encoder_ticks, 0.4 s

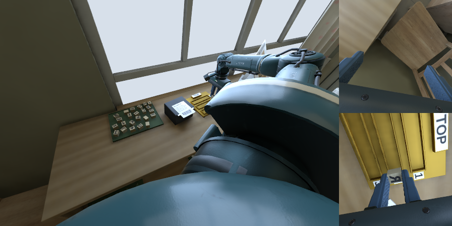R joints 90 98 -109 70 -83 73 -100, 270 -694 835, 1 1 -100, 95 -32 0, 23. L joints 106 29 -94 72 102 -98 44, 549 172 1050, 0 0 -100, 0 100 0, 110. Torso joints 362. Base. Head -50 45. Camera 82 -62 1292, 46 -54 -71, -76 -65 0
3077,3160,809,2840,1106,2875,907,23,3250,2378,984,2868,3207,932,2543,110,362,0,0,2048,1483,2560

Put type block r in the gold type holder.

3053,3141,776,2819,1139,2826,893,0,3250,2378,984,2869,3207,932,2544,110,362,0,0,2048,1483,2560
